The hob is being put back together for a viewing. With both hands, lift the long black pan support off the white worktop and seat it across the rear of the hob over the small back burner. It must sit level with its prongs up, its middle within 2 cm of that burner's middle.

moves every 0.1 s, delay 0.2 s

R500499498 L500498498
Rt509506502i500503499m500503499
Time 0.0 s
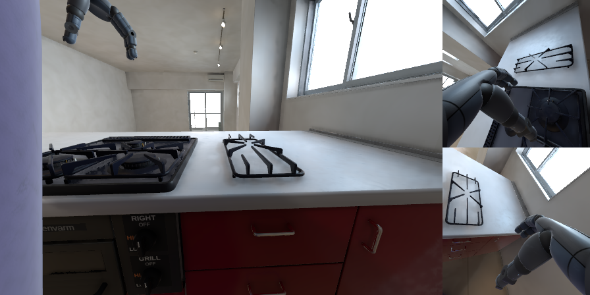C514 R540464272500600500568500574082t517489604i526592607m507592607e582428206 L440466335500600501433501426083t517511604i526408607m507408607e378478301

Rt536528499i500511497m500511497
Rt550554486i500527488m500527488
Rt539573469i500527486m500527486
Rt502575459i500521486m500521486 L500499499
Rt483551470i500511491m500511491
Ri500506494m500506494
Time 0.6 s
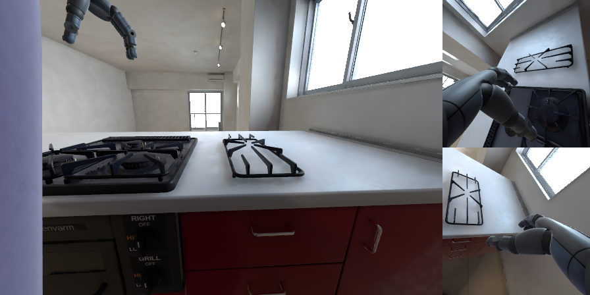C514 R540464272500600499568501574053t572550585i526618595m507618595e582428206 L440466335500600500433500426083t517511604i526408607m507408607e378478301

Rt490508496i500504496m500504496
Rt495503499i500503497m500503497
hold
Rt499501499i500502498m500502498 L503498500501499499500
L507498504501499498500
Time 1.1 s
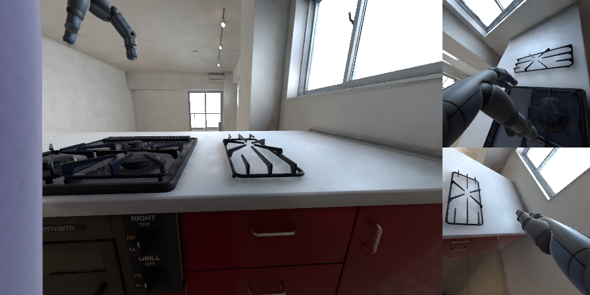C514 R540464272500600500568501574024t552588564i526628586m507628586e582428206 L440466335500600500433500425083t517511604i526408607m507408607e378478301

L512498509501498497500
L516498513501497495500
L520498517502496494500
L524498520503495493500
L528498523503495492500
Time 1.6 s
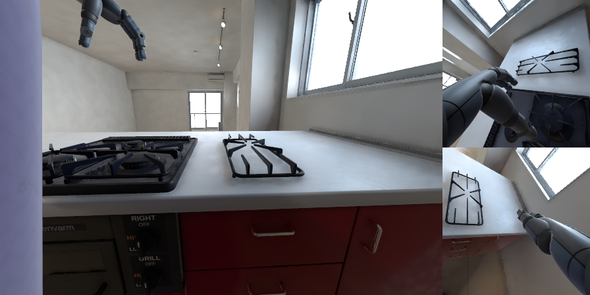C514 R540464272500600500568501574025t551588563i526629585m507629585e582428206 L446466341506600502436505423083t517511604i526408607m507408607e380476303

L531498526504495491500
L534499529505494490500
L537500530506494490500
L539500530507495490500
L540500530508496490500e516490513
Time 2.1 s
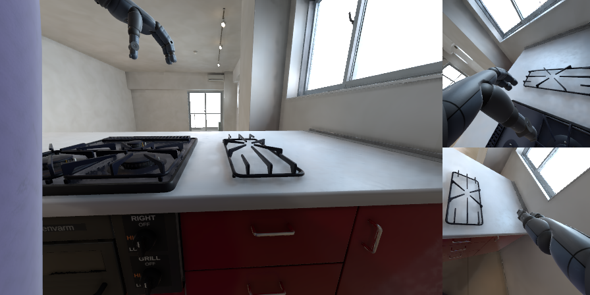C514 R540464272500600500568501574025t551588563i526629585m507629585e582428206 L463465355522597510446520418083t517511604i526408607m507408607e386473309

Re500500500 L541501529509497490500e516488512
L541501527510498490500e517487511
L543501527511499489500e519487512
L542502523511502491500e518485510
L539505517511505492500e518485509
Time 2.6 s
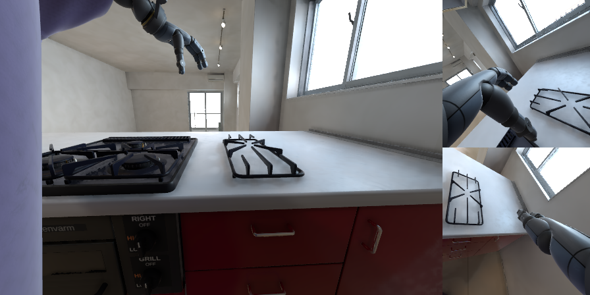C514 R540464272500600499568501574025t551588563i526629585m507629585e582428206 L485466372538589525456541420083t517511604i526408607m507408607e395467316

L537506513512507493500e519483508
L535509509511509495500e520484508
L533512504510511497500e520484507
L529515499509513499500e519483505
L523517495507515501500e519483504
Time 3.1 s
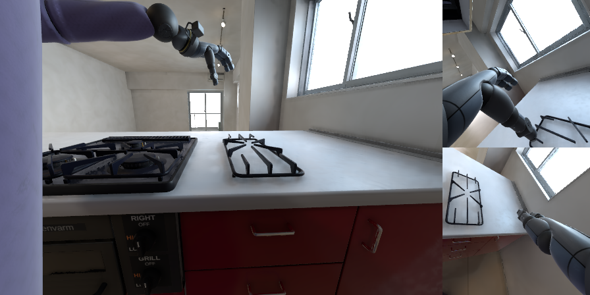C514 R540464272500600500568501574025t551588563i526629585m507629585e581428206 L506470381552578536454561435083t517511604i526408607m507408607e404459320

L518519493506516503500e518484503
L512521491504516505500e517485502
L507524489502516507500
L501523488501515508500e515485500
L496524488500514510500e514486499
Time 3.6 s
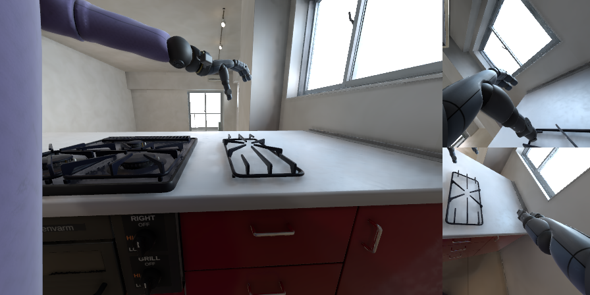C514 R540464272500600499568501574025t551588563i526629585m507629585e581428206 L516483378557578527433563459083t517511604i526408607m507408607e412450321

L490523489498513511500e514487499
L487522490497511511500e513487498
L485518491497510511500e512488498
L484516492497508511500e511490499
L483513493496506510500e509492499
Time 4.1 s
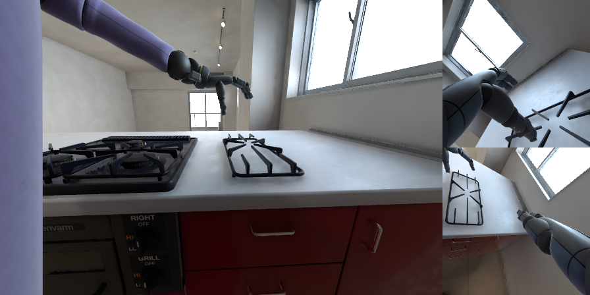C514 R539464272500600499568501574025t551588563i526629585m507629585e581428206 L512495373547587514417549474083t517511604i526408607m507408607e418443319

L484510494497505509500e508493499
L487508495497504508500e508495499
L490504497498503506500
L493502497
L497499498500501501500
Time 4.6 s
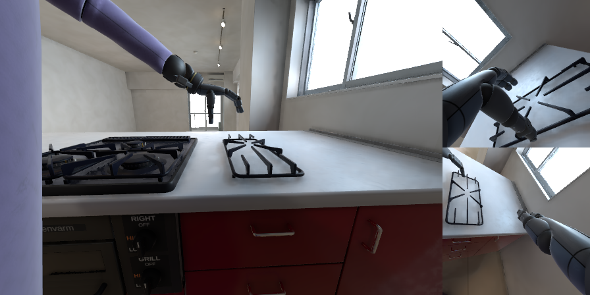C514 R540464272500600499568501574025t551588563i526629585m507629585e581428206 L503502370532595504407532481083t517511604i526408607m507408607e420439318

L499499498500500501500
hold
hold
hold
hold
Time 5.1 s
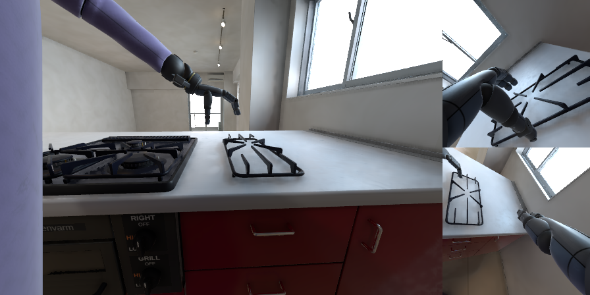C514 R540464272500600500568501574025t551588563i526629585m507629585e581428206 L502503370530595504407531481083t517511604i526408607m507408607e421438318

L500498498
L500497497
L500496497
hold
L500498498
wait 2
R498502501501497500500 L502499500500501500500
R494507504503494500500 L504500501500502499500
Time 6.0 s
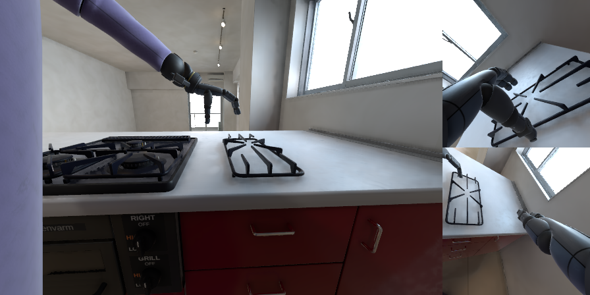C514 R539464272500600500567500574025t551588563i526629585m507629585e581428206 L502502370530595504407531481083t517511604i526408607m507408607e420438318

R490517508504489499500 L507502502501502499500
R486528512506485499500 L509503504501503498500
R484537514506484499500 L510504505501503498500
R484543514506485499500 L510505505501503498500
R484546513506485499500 L510505504501503499500
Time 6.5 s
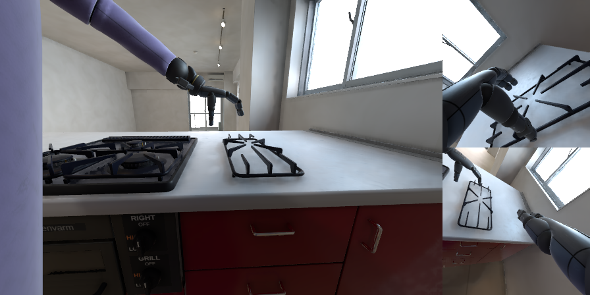C514 R533478279501600508548492587025t551588563i526629585m507629585e584434211 L507504373533594503407533486083t517511604i526408607m507408607e423442321

R485546512506486500500 L509507503501504499500
R487546512506486500500 L508508502501503498500
R487546512505487499500 L507509502501503498500
R487547511505486499500 L506509502501503499500
R488547511506486499500 L505510502500503499500
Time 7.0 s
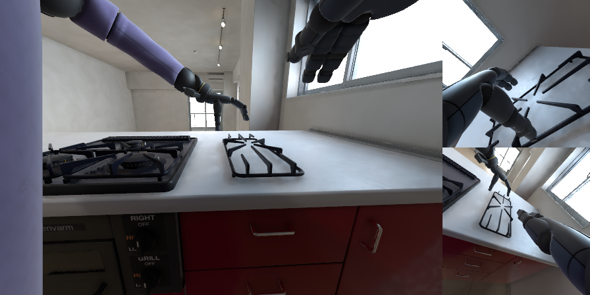C514 R526501286499598517526484595025t551588563i526629585m507629585e586449220 L511509375536593503407536492083t517511604i526408607m507408607e428448324

R489547510506485500500 L504511501
R490546510506485500500 L503511500501501499500
R492539507505487499500 L502510499
R494530505504492499500 L501508499
R496520503502496500500 L500505499
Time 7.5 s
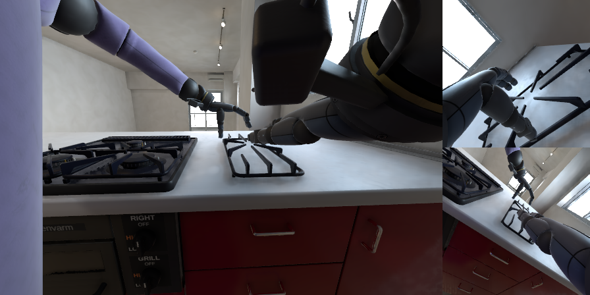C515 R520526292495597526501474597025t551588563i526629585m507629585e587468225 L513515376537593502407537495083t517511604i526408607m507408607e430453327

R498513501 L500502498
R499506500 L500500498
hold
hold
hold
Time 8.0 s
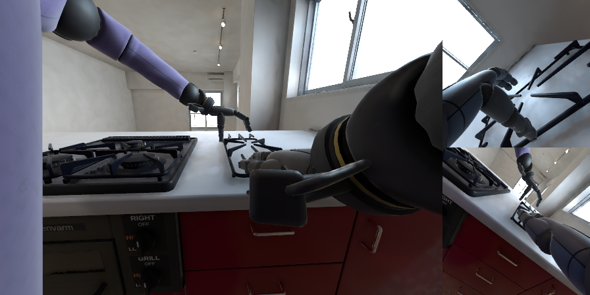C514 R518533293494596527497473596025t551588563i526629585m507629585e587474226 L513518376537593502407537495083t517511604i526408607m507408607e431455327

hold
hold
R501498498
R501497497
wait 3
R500500502 L501508496
R500501506501500500500 L501518494
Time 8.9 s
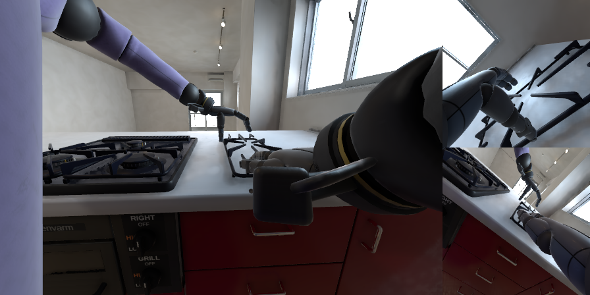C514 R519532293494596527497473596025t551588563i526629585m507629585e587473226 L513518376537593502407537495083t517511604i526408607m507408607e431455327

R500504508 L501523495
R500506508 L500521497t500496501i500505500m500505500
R500509507 L500515498
R500511504 L500508498i500505500m500505500
R500512502 L500503498t500493501i500505500m500505500
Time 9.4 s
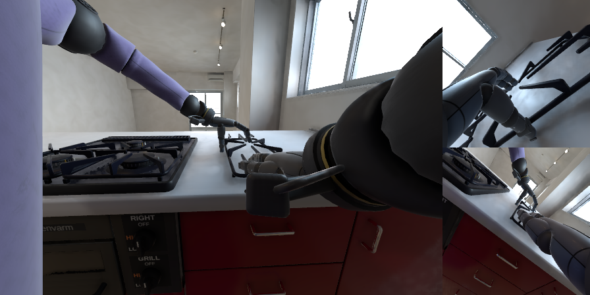C514 R519536297494596528497472596025t551588563i526629585m507629585e585476227 L514528375537593502407537495080t517508605i526412607m507412607e431461329

R500514501 Li500505500m500505500
R500514501 Li500505500m500505500
R500512500 Lt500493501i500505500m500505500
R501508499 Lt500493501i500499500m500505500
R500504499 Lt500498501i500499500m500505500
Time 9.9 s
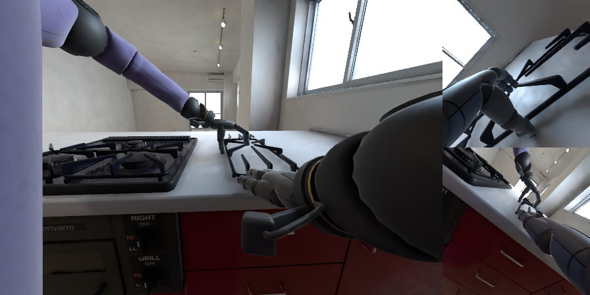C514 R519544298494596528497472596025t551588563i526629585m507629585e584482228 L514528375536593502407536495072t517506605i526419606m507419606e432461329

R500501499 Li500498500m500505500
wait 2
Lt500501500m500505500
hold
Lt500499500i500501500m500501500
Lt500485502i500510500m500506500
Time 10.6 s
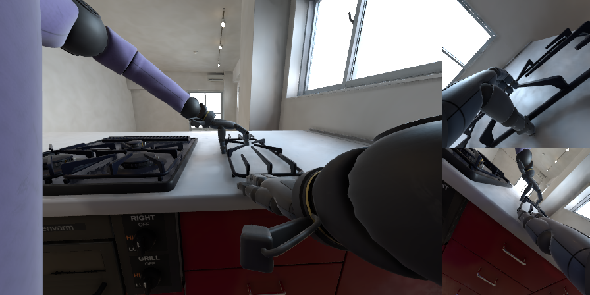C514 R519545298494596528497472596025t551588563i526629585m507629585e584483228 L514528375537593502407537495070t517505606i526420607m507420607e432461329

Lt501469501i500521498m500511500
L500502498500501500500t502457498i500528495m500515499
R500499502 L501498499498501501500i500526495
R500499505 L501493499497500502500t502458496i500526494m500514498
R499498509 L501489500496500502500i500526494
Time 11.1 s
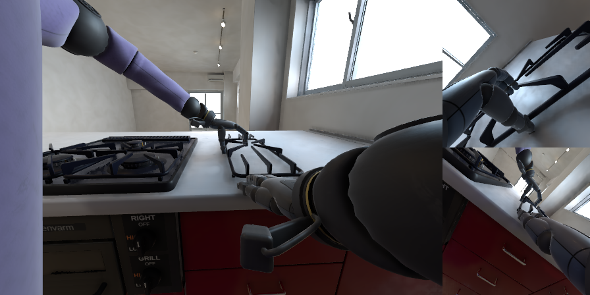C514 R519545299494596528497472596025t551588563i526629585m507629585e584483228 L514528375535594501406535495064t517502606i526423607m507423607e433460329

R499496513e492494506 L501487501495500501500
R499493515 L501488499496500500500
R500491516 L502491495
R500488514i500503496m500504496 L502494492
R501486512e496497503
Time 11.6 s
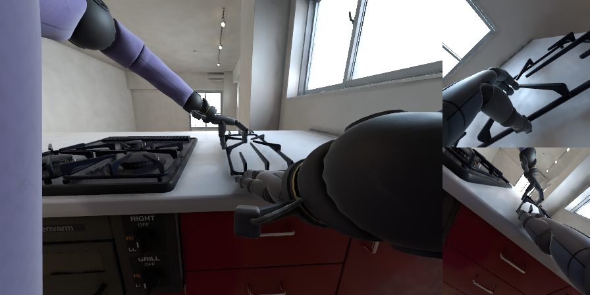C515 R518544304494596528497472596021t551588563i526625590m507625590e581481230 L513525378531595497405530491061t512501606i526423607m507423607e437458328

R502489509i500508491m500507493 L502497489
Ri500508491
Ri500502497m500504496 L499499498501501499500t504474485i500529489m500518496
Rt499500501m500501499 Lt502481488i500526490m500516497
R500498499 Lt502487491i500522492
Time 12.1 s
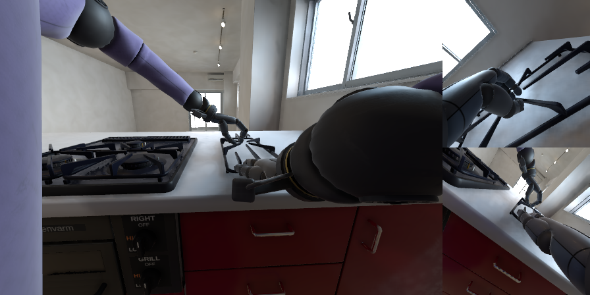C515 R518541308494596528497472596026t552588563i526630585m507630585e580480231 L514525376532595496406532492000t518457600i526450602m507450602e436457328

Lt503488493i500517493m500508499
Rt500500499 L499500498t499517506i500493504m500493504
Rt500500499 Lt499510506i500497504m500497504
Lt499506505i500498504m500498504
L500499499500500500500
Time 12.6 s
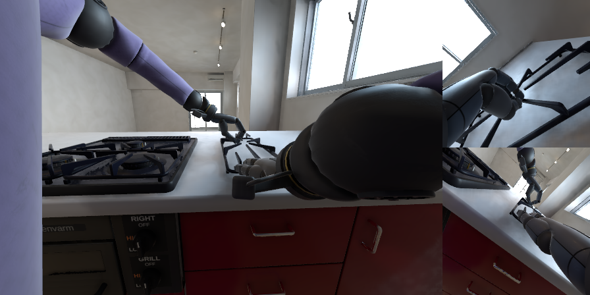C514 R518540308494596528497472596026t551588563i526630585m507630585e580480231 L514524376533594495406532492001t517468605i526452605m507452605e436457329

Lt500496500i500503501m500503501
Lt501494499i500503499m500501500
L500501498t502480492i500512494m500507497
Lt504470483i500520487m500511494
Lt505470481i500522486m500512494
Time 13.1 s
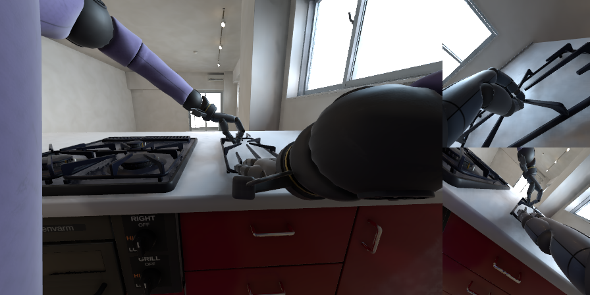C514 R518540308494596528497472596026t552588563i526630585m507630585e580480231 L514523376533594495406533492000t517462605i526454606m507454606e436457329

Lt504479488i500517490m500509496
Lt502487493i500511494m500505498
Lt501494496i500506497m500502499
R500499497 L499499499t500499499i500501499m500498501
R499500492 L498495500502500500500t499518504i500483504m500481504
R498501490 L496492503503500500500t499539503i500464503m500468504
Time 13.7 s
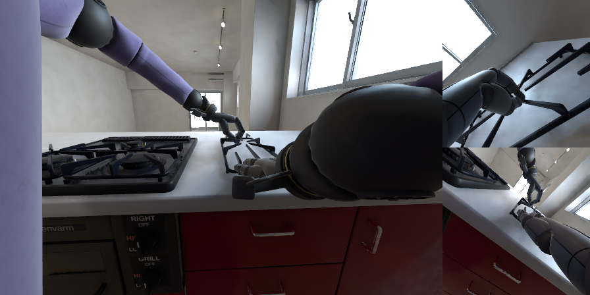C514 R518540308494596528497472596026t552588563i526630585m507630585e580480231 L514523376533594495406533492000t517461603i526455606m507455606e436457328

R496503490 L494490506504500499500t500545501i500461501m500460501
R495505492 L494491508504501499500i500472498m500472498
R494507494 L494494508503501499500
R495507496 L495497506503500500500
R497506497 L496498503i500499499m500499499
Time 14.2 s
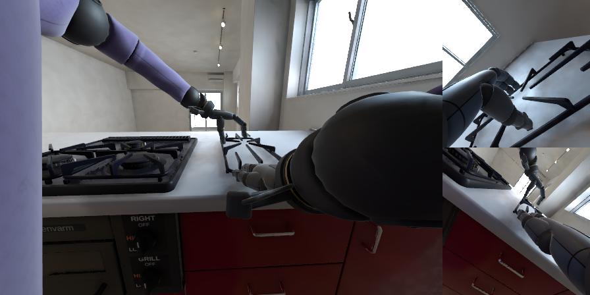C514 R516543304494596528497472596026t552588563i526630585m507630585e580483231 L512520379534594500406534495075t516505606i526414608m507414608e434457328

R499503498 Lt500504498i500496499m500496499
Lt500504499
hold
hold
hold
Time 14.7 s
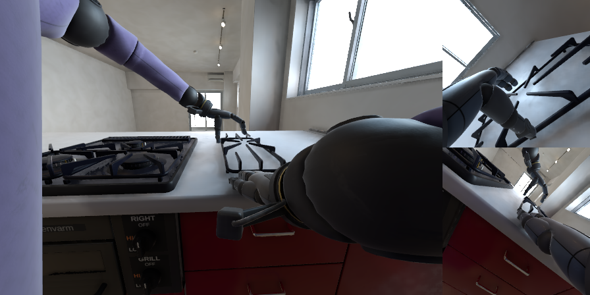C514 R515545304494596528497472596026t552588563i526630585m507630585e580484231 L511520381534594502406534495083t516512604i526408606m507408606e434457328

hold
R500499499
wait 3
L500511499
L499522499t500490502i500505500m500505500
L499522498
L499512498i500505500m500505500
L500504498t500495500i500505500m500505500
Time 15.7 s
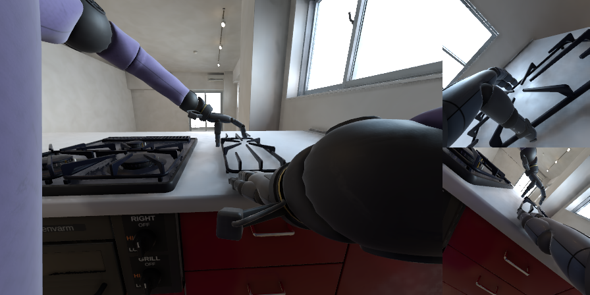C515 R515545304494596528497472596026t552588563i526630585m507630585e580484231 L510527381534594502406534495081t517507605i526411606m507411606e435462329

Lt500501500i500505500m500505500
Li500505500m500505500
Li500505500m500505500
Li500505500m500505500
Li500500501m500505500
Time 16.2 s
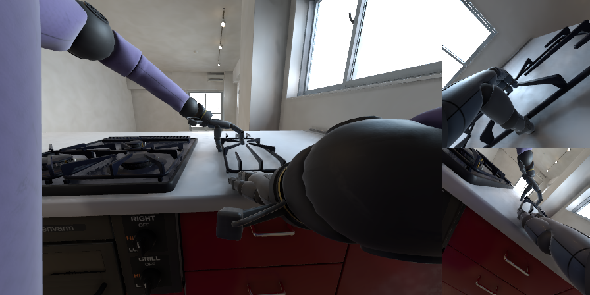C514 R515545304494596528497472596026t552588563i526630585m507630585e580484231 L511529381534594502406534495070t516504606i526418606m507418606e435462330

Lt500493501i500505500m500502500
Lt501477501i500515499m500508500
Lt502462498i500525496m500514499
Lt502459496i500528495m500515499
Lt502459495i500529494m500516498
hold
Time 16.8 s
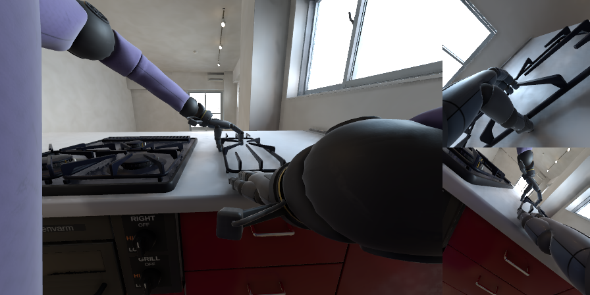C514 R515545304494596528497472596026t552588563i526630585m507630585e580484231 L510529381533594502406533495063t516501606i526422607m507422607e435462330

hold
R499499501500501500500 L500496499499501499500m500515499
R499498505e498507501 L500492499497501501500
R499497511e496513501 L500490500496500502500
R499496515e495514501 L501488500495500501500
